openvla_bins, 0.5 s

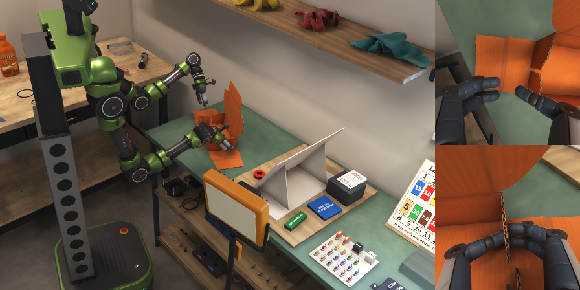R 68 6 2201, 68 46 58, 26 58 -77, 0, tips 0 -7 128, 12 7 130, -12 7 130. L -72 -211 2369, 13 82 56, 30 50 -81, 21, tips 0 20 129, 12 -19 131, -12 -19 130. Base. Camera 1315, 5 -81 -59

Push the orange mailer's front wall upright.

128 128 128 129 127 128 0 128 128 128 128 128 128 128 128 128 134 139 186 110 133 146 43 128 128 128 128 128 128 128 128 128 128 128 128
